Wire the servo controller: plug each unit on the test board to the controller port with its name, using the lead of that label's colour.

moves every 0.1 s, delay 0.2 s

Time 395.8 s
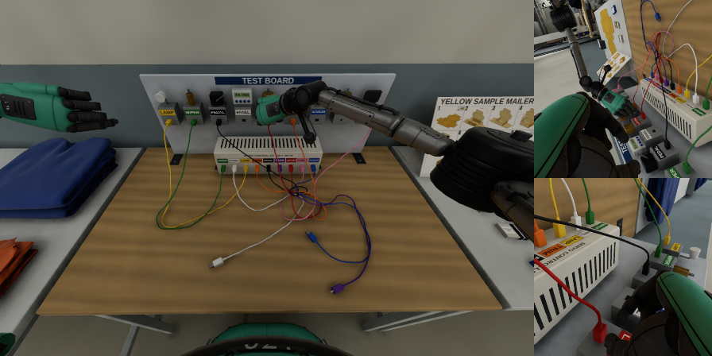C547 R501583396499557582403519485009t519530623i516565625m506545565r490541557l478540552e579547299 L411555345526550583406493534012t516472624i515435626m506457574r490460566l479461559e372530233 E500543

R499491452498507506500m500499504r500500502l500500502
R498492457498506506500t499499500r500500502
R499493465498505504500r500500502l500500502
R500496480498503502500m500501502r500500502
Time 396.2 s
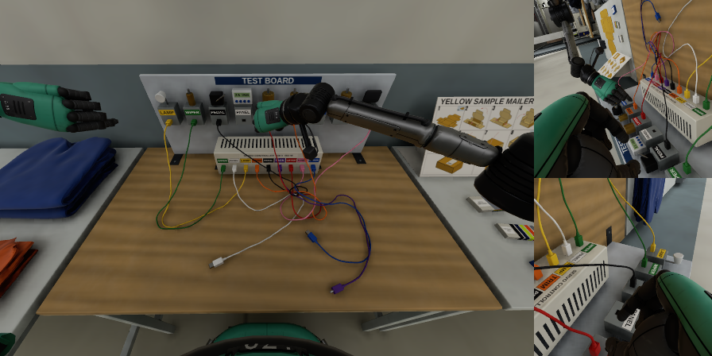C547 R501579377502558581401511494010t516528624i515566625m506542571r490540562l479539556e592546293 L411555345526550583406493534012t516472624i515435626m506457574r490460566l479461559e372530233 E500543

Rr500500502l500500502
hold
R499501501500500500500m500501501
hold
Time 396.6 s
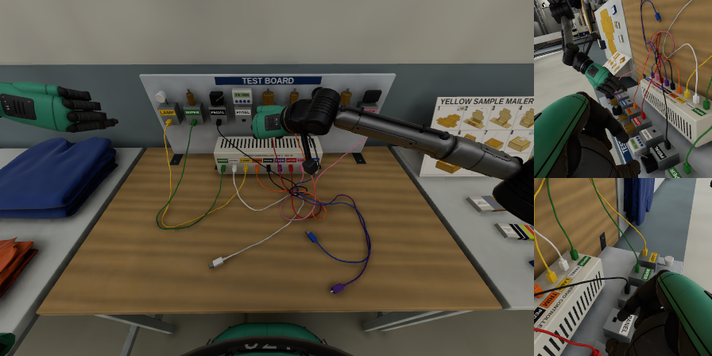C547 R501577368503560580400507499012t515528624i515566625m506543573r490540565l478539559e596548290 L411555345526550583406493534012t516472624i515435626m506457574r490460566l479461559e372530233 E500543

hold
B500501500
B502509500
B505521500
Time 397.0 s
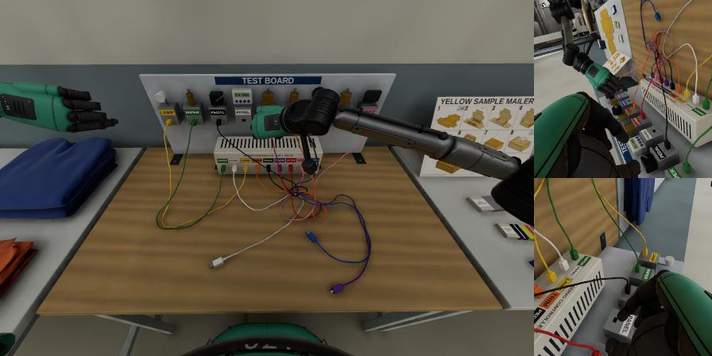C547 R501577368503560580400507499012t515528624i515566625m506544574r490540566l478539560e596548290 L411555345526550583406493534012t516472624i515435626m506457574r490460566l479461559e372530233 E500543

B508530500
B507530501
B504519501
hold
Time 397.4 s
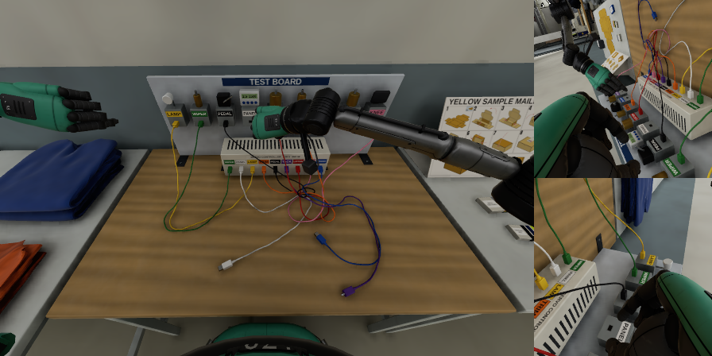C547 R500577368503560580400506499012t515528624i515565625m506544574r490540566l478539560e594548291 L410555345526550583406493534012t516472624i515435626m506457574r490460566l479461559e371530233 E500543

hold
hold
hold
hold
